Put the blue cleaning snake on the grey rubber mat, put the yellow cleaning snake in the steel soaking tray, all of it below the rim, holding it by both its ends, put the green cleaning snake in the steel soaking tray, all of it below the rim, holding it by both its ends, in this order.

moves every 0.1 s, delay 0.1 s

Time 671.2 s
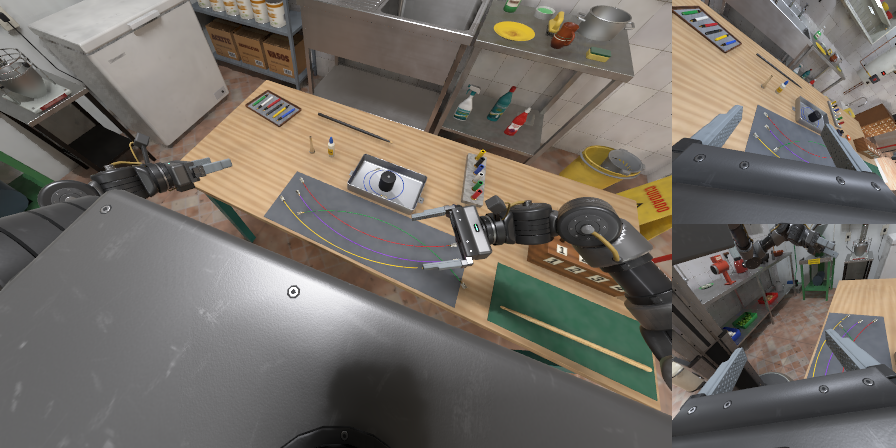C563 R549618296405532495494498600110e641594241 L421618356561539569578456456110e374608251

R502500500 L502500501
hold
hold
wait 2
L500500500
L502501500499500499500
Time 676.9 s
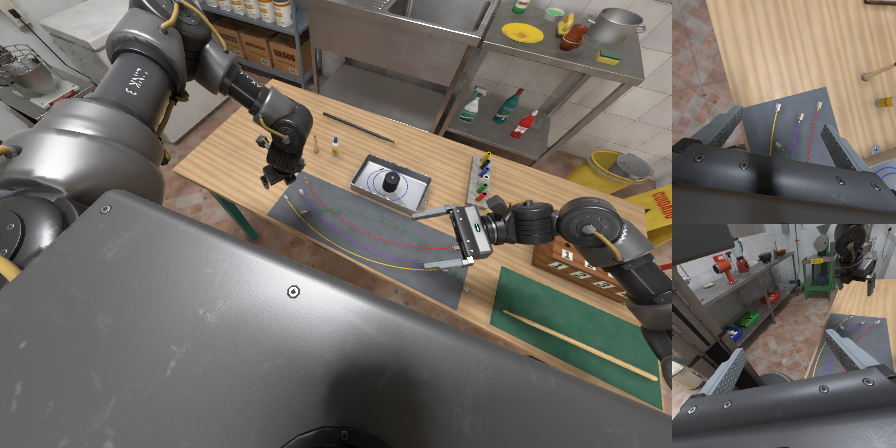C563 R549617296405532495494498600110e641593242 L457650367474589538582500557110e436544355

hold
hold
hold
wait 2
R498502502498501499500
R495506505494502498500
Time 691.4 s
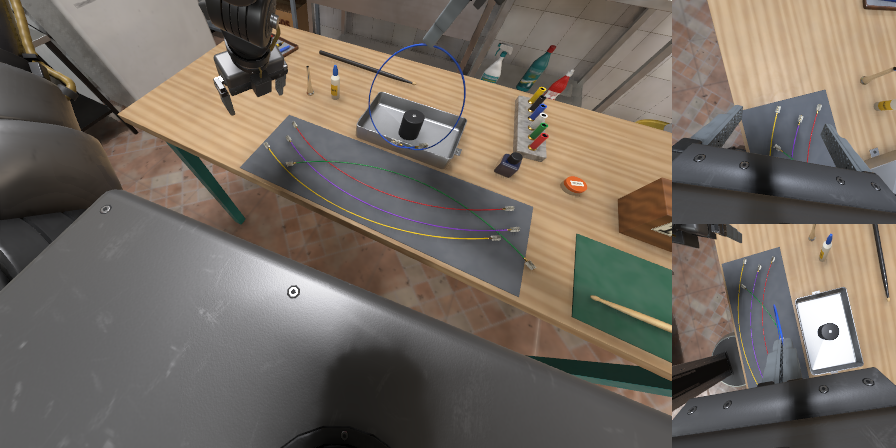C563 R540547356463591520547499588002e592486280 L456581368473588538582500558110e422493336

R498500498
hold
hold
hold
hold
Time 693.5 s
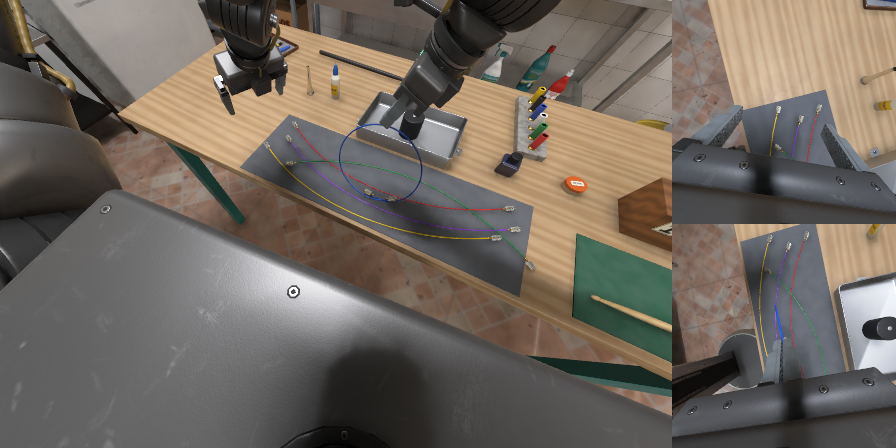C563 R524570333463591519546500589002e599493282 L456581368473588538582500558110e422493336

R510547521
R515547529
R518546534e499532517
R518545534
R516543531
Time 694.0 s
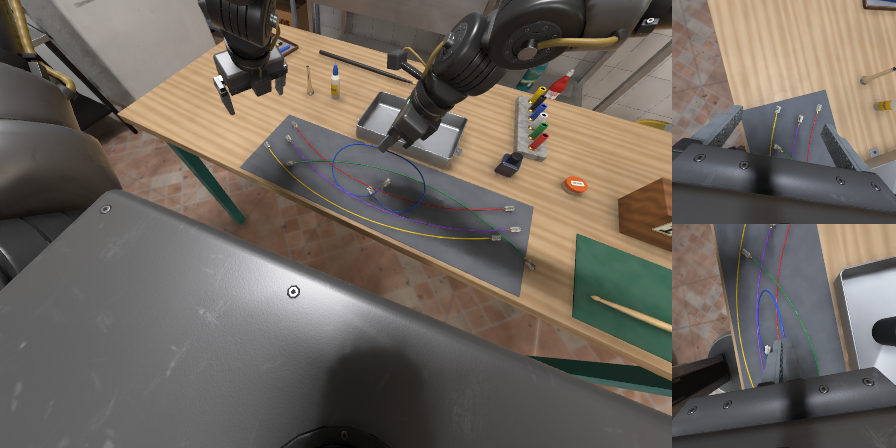C563 R528593343463591518546501589002e599508291 L456581368473588538582500558110e422493336

R514541526
R511536520
R508531515
R505524510
R504519506
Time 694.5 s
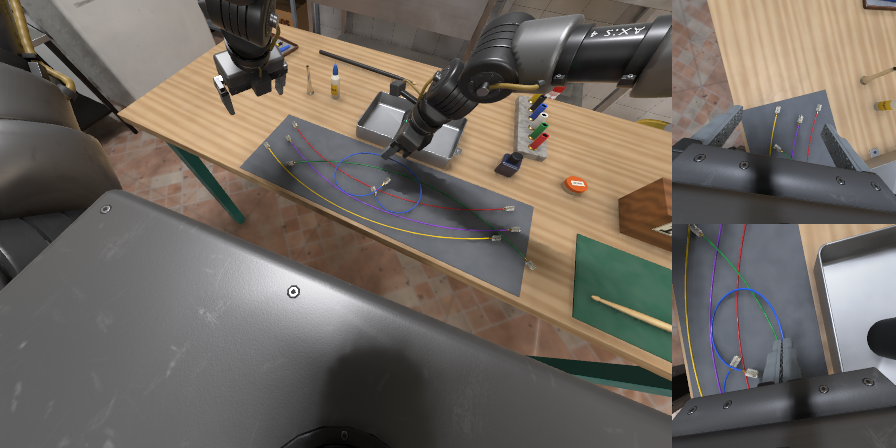C563 R534611355462591518546501589002e597522297 L456581368473588538582500558110e421493336

R502512503
R501507501
hold
hold
hold
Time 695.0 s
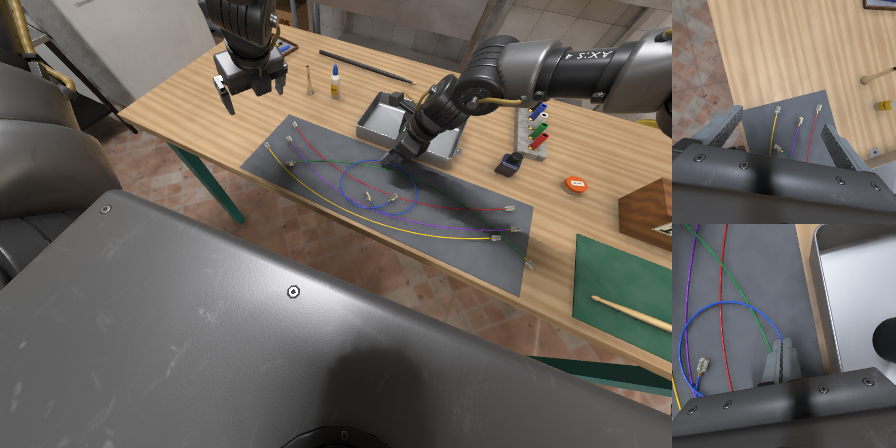C563 R535617356463591519546500589002e597527298 L456581368473588538582500558110e422493336

R500500500500501500519
hold
R500500500500500500500
hold
hold
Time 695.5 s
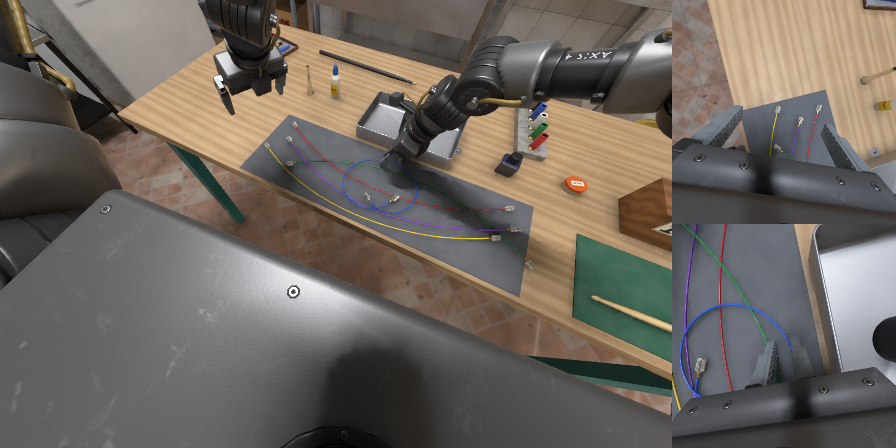C563 R535617356463591519546500589021e597527298 L456581368473588538582500558110e422493336

hold
R500496500500501500500 L500501500
R500492500500502500500 L500502500500500501495e504495498
R501485500500505500500 L500503499e506493497
R502481498500507500500 L500503499500500500489e506493497
R505478495501512500500 L500504499e504495498
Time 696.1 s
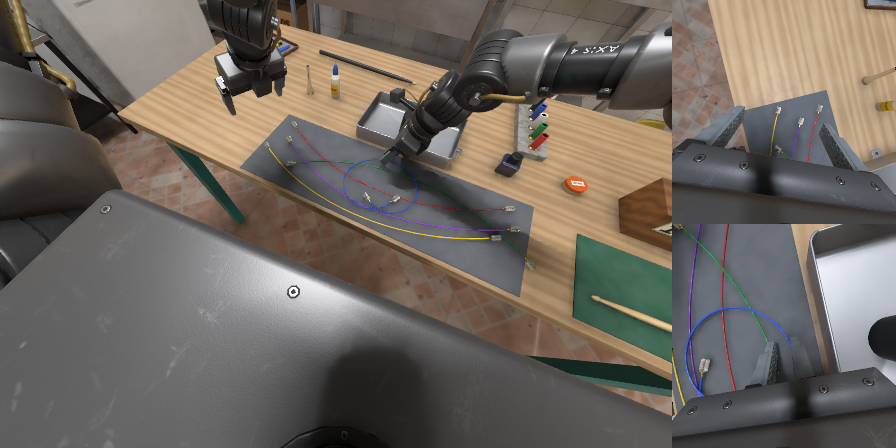C563 R536615357463591520548500587021e597525298 L456582368473588538582500558105e423492336

R508478492501516500500 L500506499500500500494e504496499
R512483489501522500500 L500507498e504499501
R517487486501525500500 L501507498500500500493e503502502
R519494481501528501500 L500507499
R521497479501530501500 L500508499500500500494
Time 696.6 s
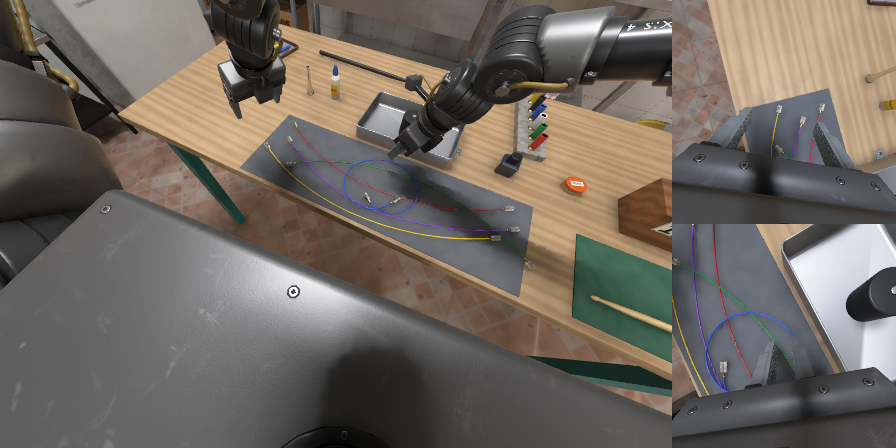C563 R540606353471590531572499569021e604518293 L456585367473588538582500558085e425491336

R522499478501531501500e508490492 L500507499
R522499478501531500500e500487495 L500507499500500500493
R523500477501531500500e496488497 L500507499
R523500477501531500500e494488498 L500508499500500500493
R523500476501532500500 L501508499
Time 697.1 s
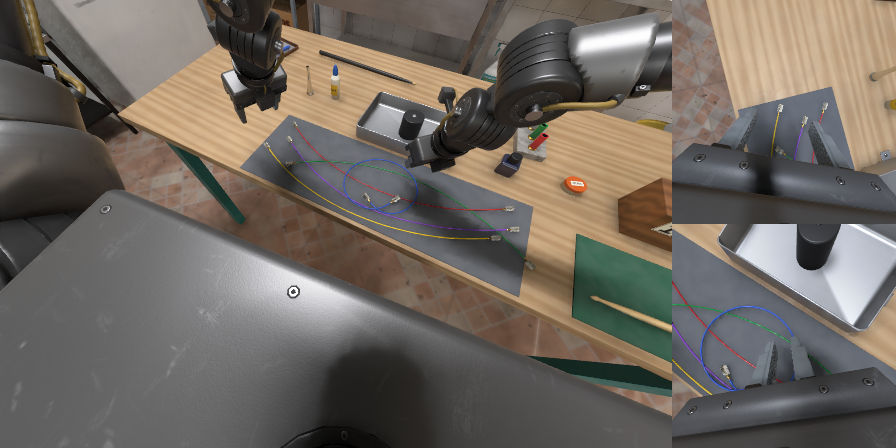C563 R551605342489589544597499525021e607513289 L456588367473588538581500558072e426493337

R523499476501532500500 L501508499500500500494
R523500476501531500500 L500507499
R523500476501531500500 L499508499500500500493
R523500475500531500500 L499507499
R522500474500532500503e478487503 L500508499500500500494
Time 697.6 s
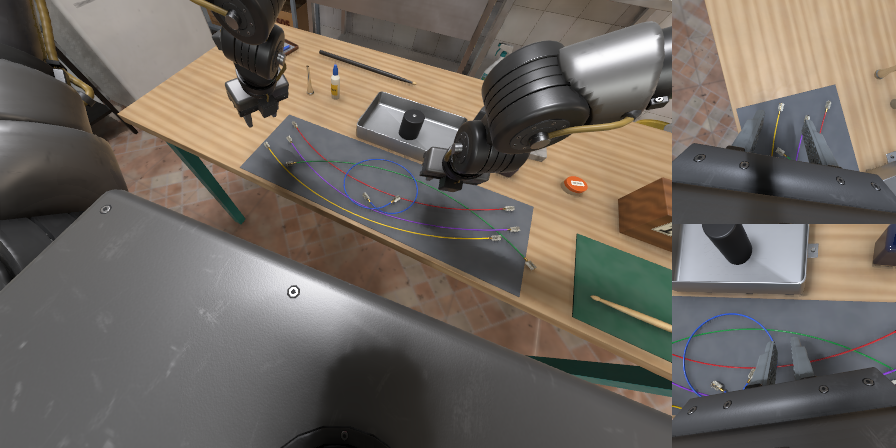C563 R562605331512588546596500474021e602508290 L456592366472588538581500558052e427495339

R523500474499532499500e478487503 L500507499
R522500474499532499500e474481500 L500508499500500500493
R522500473499531500500e478482498 L499507499
R522500473500531500504 L500508499500500500495
R522500472500532500500 L500508498
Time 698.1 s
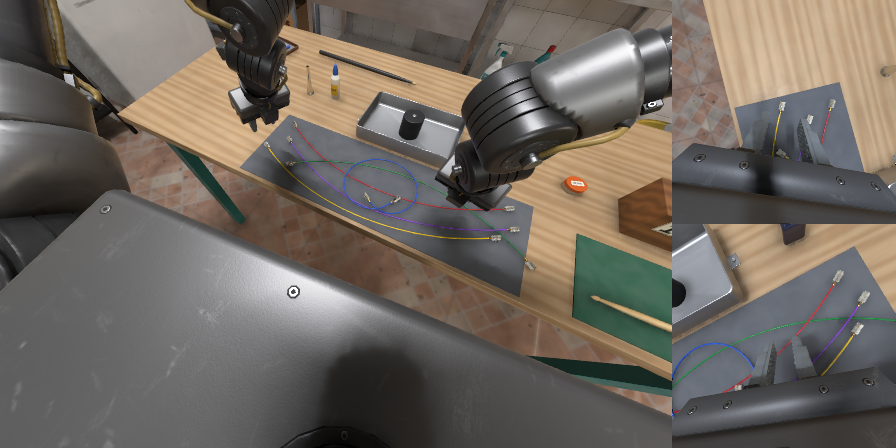C563 R573604318533588534570500429024e592500290 L456596366472588538581500558039e428498341

R522500472499532500500 L500510498500500500497
R521499473499531500500 L500511499
R519499475500529500500 L500512499
R516499477500525500500 L500512498
R513500481499520500503 L500511498
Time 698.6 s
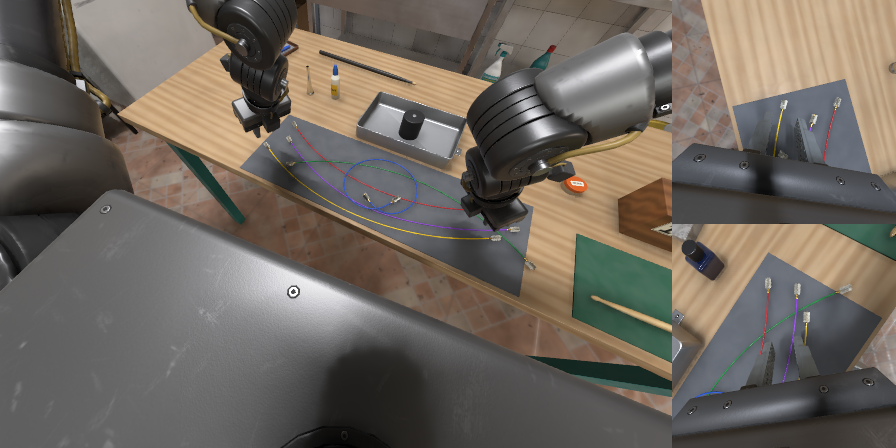C563 R583604305545588513526501403028e592499289 L456601365472588538581500558031e429501343

R509500487499514500500 L500508499
R506500492499510500500 L500505499
R503500496 L500502500
hold
hold
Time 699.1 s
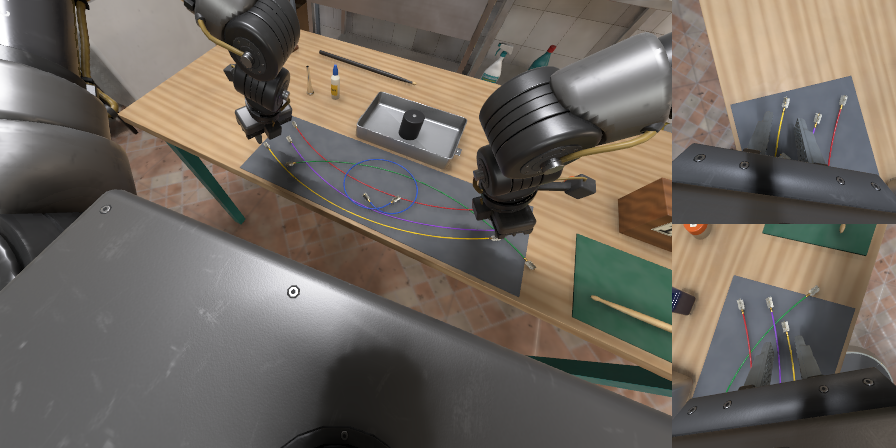C563 R587604299547588501503500400031e596499288 L456604365472588538581500558031e430504344

hold
L501500500
hold
L500500500
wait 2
R499506499501501499495 L500505500500500500495
R499512498501501499487e494508507 L501511500500500500490
R499521497e494515511 L501521500
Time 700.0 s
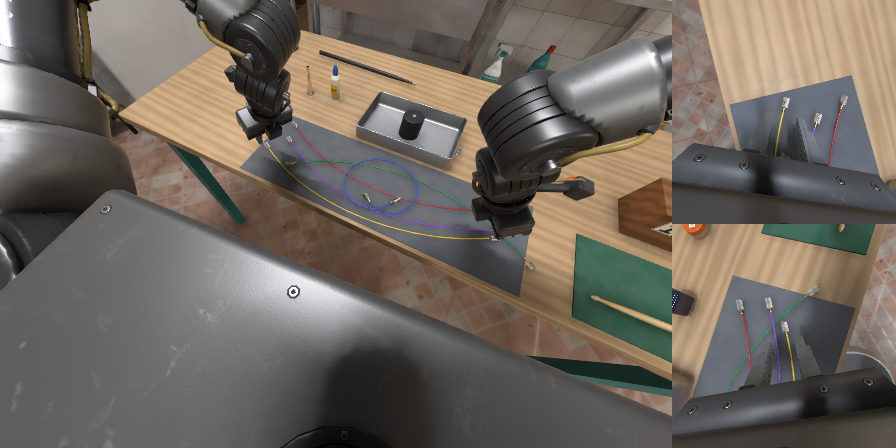C563 R587606299547588502503501400028e595500289 L456606365473588538581500558026e430504345

R499526498500501500493 L502526501500500500497
R499528498 L502528501e511520510
R499525499 L501525501501500500500e511517508
R500518499 L500518500
R499511499 L500511499
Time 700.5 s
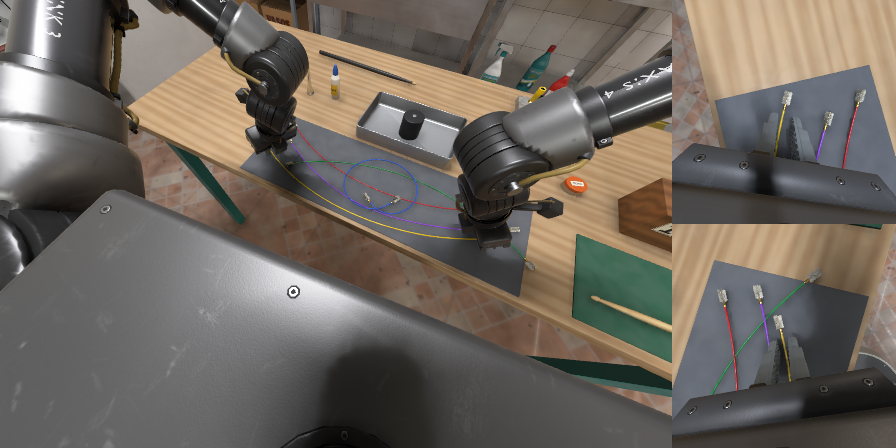C563 R587617298548588501501501400014e593509294 L456618365472588538581500558018e435513349

R500505499
hold
hold
R500503499499500501487 L500502500499500500482
hold
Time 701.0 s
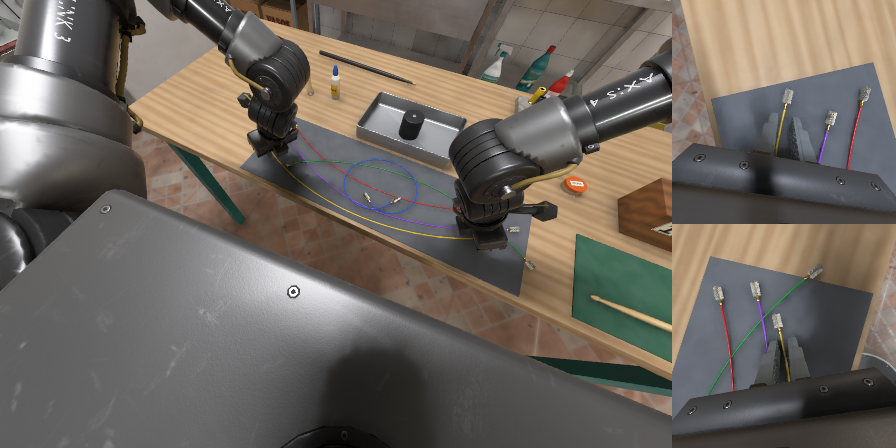C563 R587619298548588502502501400014e593512295 L457619366472588539581500558018e436515350

hold
L500502500
R500502503 L499502500
hold
hold
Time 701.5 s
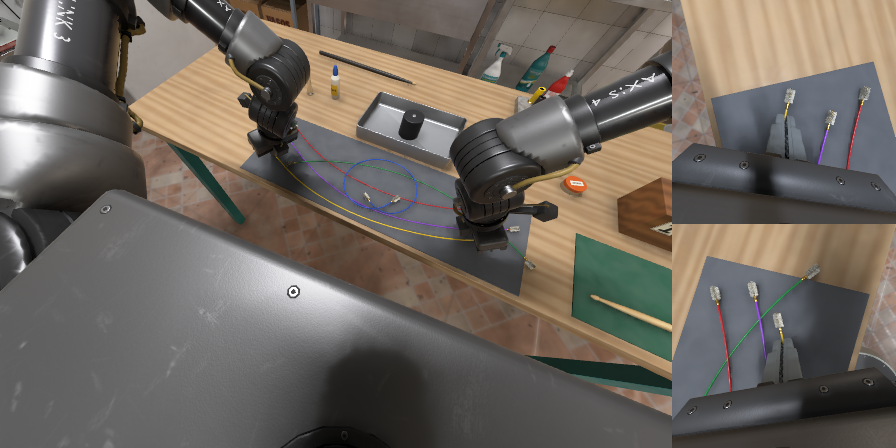C563 R587619298547588500501500400002e593512296 L457619366473588539581500558002e436515350

R500500503 L499499500
R500496503 L499496500
R500489502 L500489500
R501480499500499501500 L501481498499501500500
R501471497500498502500 L504470497499503499500
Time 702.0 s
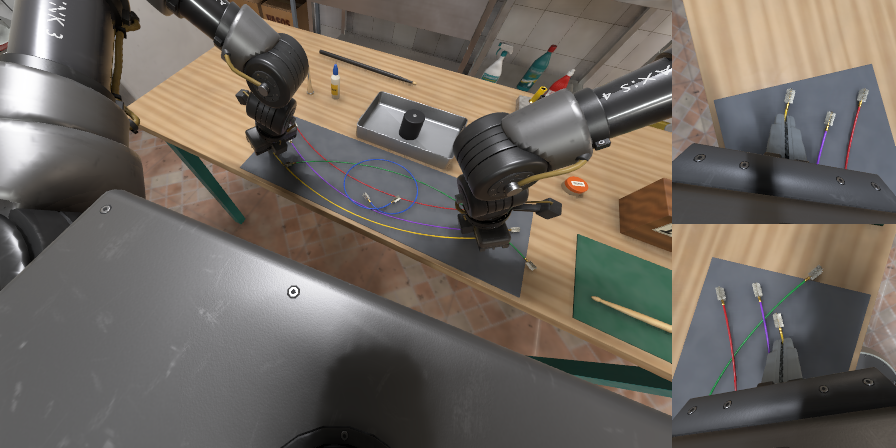C563 R587616298547588501502500400002e593510294 L457616365472588538581500558002e435513349

R502464496500497503500 L506463495497504498500
R501459495500496504500e514461471 L507458495497505498500
R502458495500496504500e516460467 L506458494496506498500
R501461495500496504500 L506461494496506498500
R501466495499496504500 L506466494496506498500e483476482
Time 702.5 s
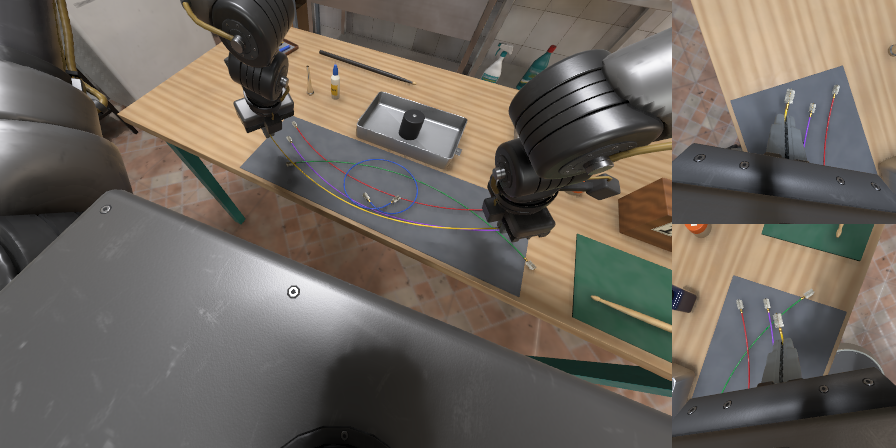C563 R587598296542591504507501400002e599494283 L459598363478591536586500551002e428501342

R501475496499496503500 L505475495497504498500
R501483498499497502500 L503483497498503499500
R500492499500498501500 L502491499
R500497500
L500500500
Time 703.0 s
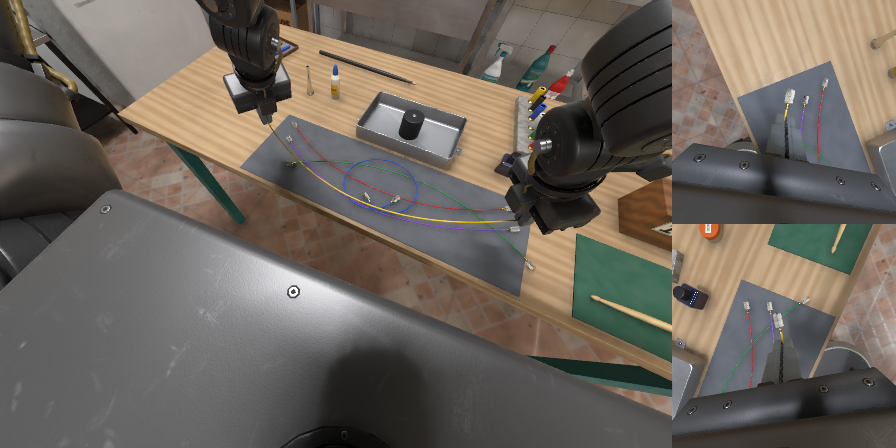C563 R588589295538592505513501401002e604486273 L461588361482592534589500546002e422493336

hold
R500500500
hold
R499499501500499500500 L501499500500501500500
R499498503500497500500 L503498501500503500500
R499495506500494500500 L506496502500506500500
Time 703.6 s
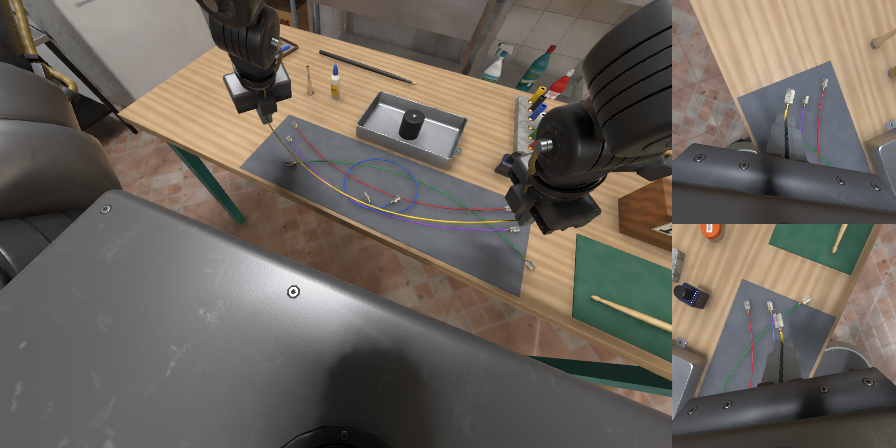C563 R587589295538592506513501401002e605486273 L461588361482592534589500546002e422493336

R499492509500491499500 L510493502501510500500
R498489512499486498500 L515489503501514501500
R497487516499482498500 L520486504502518501500
R496485521499478498500 L525484506502521502500
R495482526500475497500e496491493 L530482507503525502500
